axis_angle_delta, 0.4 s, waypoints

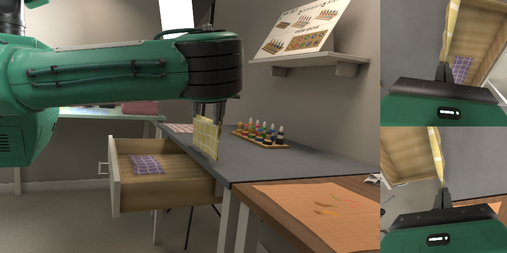R 620 -101 940, 0 0 -100, 100 1 0, 2. L 619 89 935, 0 1 -100, -100 1 0, 2. Base. Camera 280 -768 1040, 35 92 -17, 94 -34 8

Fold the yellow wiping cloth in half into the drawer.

right position: -4.6 2.8 -0.5; rotation: 0.51 0.83 0.22 0.3; gripper: 0.0
left position: -4.5 3.0 -0.4; rotation: -0.26 0.96 -0.01 0.3; gripper: 0.0
base: 0.0 0.0 0.0
